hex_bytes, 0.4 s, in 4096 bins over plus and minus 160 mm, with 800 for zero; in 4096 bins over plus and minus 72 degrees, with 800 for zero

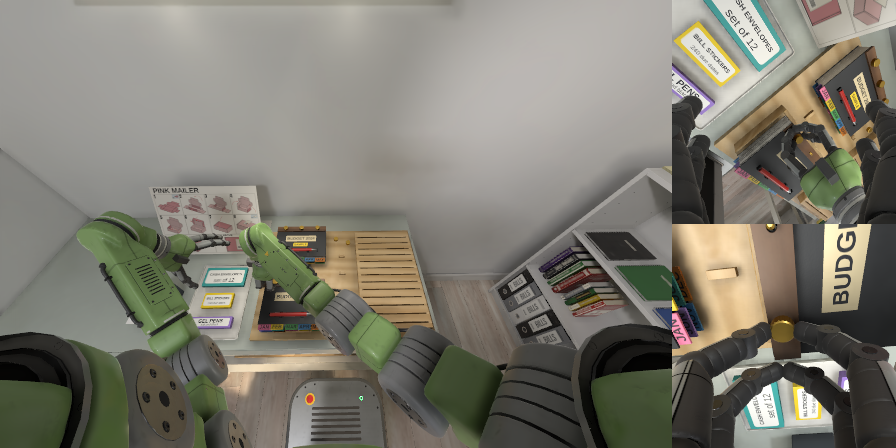R -235 739 347, -11 99 1, -6 0 -100, 15, tips 19 -16 146, 18 15 146, -18 5 143, -18 -8 143. L -386 590 340, 21 93 31, 53 -37 76, 126, tips 18 74 147, 18 -74 147, -18 -74 147, -18 74 147. Base. Camera 856, 0 77 63, 100 0 0

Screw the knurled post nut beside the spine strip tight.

84675F7FC88F805D11FF8800800800800800800800800800800800800800800800800800800000800800800800800800800800800800800800800800800
